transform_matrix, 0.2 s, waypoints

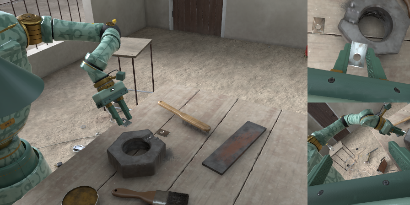R 408 -120 1100, 3 99 -15, 93 -9 -37, 110. L 588 182 879, 57 -8 -82, -14 -99 -1, 31. Camera 1157 -442 1447, -49 70 -52, 83 55 -6
right matrix: 0.376 0.926 0.035 0.408 0.124 -0.087 0.988 -0.120 0.918 -0.368 -0.147 1.100; gripper: 0.110
left matrix: 0.808 -0.144 0.572 0.588 -0.121 -0.990 -0.079 0.182 0.577 -0.006 -0.817 0.879; gripper: 0.031

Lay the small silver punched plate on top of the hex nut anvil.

right matrix: 0.375 0.926 0.035 0.408 0.123 -0.087 0.989 -0.120 0.919 -0.367 -0.147 1.100
left matrix: 0.801 -0.196 0.566 0.597 -0.163 -0.981 -0.108 0.145 0.576 -0.006 -0.817 0.877; gripper: 0.018
